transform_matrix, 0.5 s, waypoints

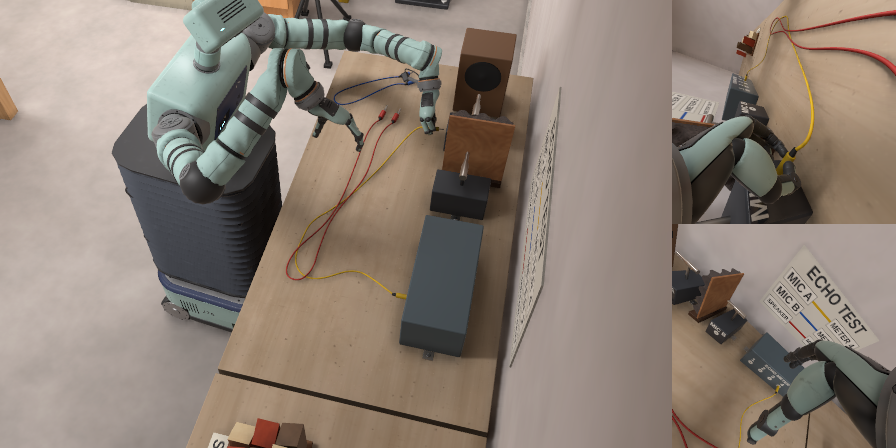R 524 -220 345, 0 0 -100, 100 0 0, 81, tips 13 -10 103, 18 89 104, 3 90 105. L 657 181 38, 35 2 -94, -9 100 -1, 2, tips 15 -27 91, 16 -47 92, 6 -37 54. Base. Camera 895 -1194 1387, -23 57 -79, 94 34 -3
right matrix: 0.000 1.000 -0.002 0.524 1.000 0.000 0.000 -0.220 0.000 -0.002 -1.000 0.345; gripper: 0.081; thumb: 0.013 -0.010 0.103; index: 0.018 0.089 0.104; middle: 0.003 0.090 0.105
left matrix: -0.933 -0.086 0.349 0.657 -0.083 0.996 0.025 0.181 -0.350 -0.006 -0.937 0.038; gripper: 0.002; thumb: 0.015 -0.027 0.091; index: 0.016 -0.047 0.092; middle: 0.006 -0.037 0.054
base: 0.000 0.000 0.000

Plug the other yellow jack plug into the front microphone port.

right matrix: 0.000 1.000 -0.002 0.524 1.000 0.000 0.000 -0.221 0.000 -0.002 -1.000 0.345
left matrix: -0.956 -0.079 0.283 0.667 -0.076 0.997 0.019 0.180 -0.284 -0.003 -0.959 0.039; gripper: 0.000; thumb: 0.015 -0.031 0.089; index: 0.016 -0.043 0.090; middle: 0.006 -0.038 0.054
